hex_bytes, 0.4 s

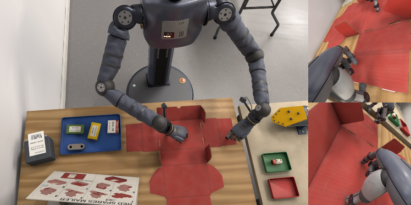R 174 1368 429, 1 100 -1, 100 -1 -8, 59, tips 15 -5 124, 13 95 125, 6 43 73, -9 40 65, -21 39 59. L 465 1369 439, -7 100 -6, 77 9 63, 30, tips 16 -16 107, 16 -78 107, 6 -44 74, -10 -41 66, -22 -40 60. Base. Camera 1383, 3 91 41, 100 -4 0

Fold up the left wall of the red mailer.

8008008008008008008918008008008008008008008008008008008008008008007FF8228C2800800800B1F800800800800800800800800800800800800800800800800800800
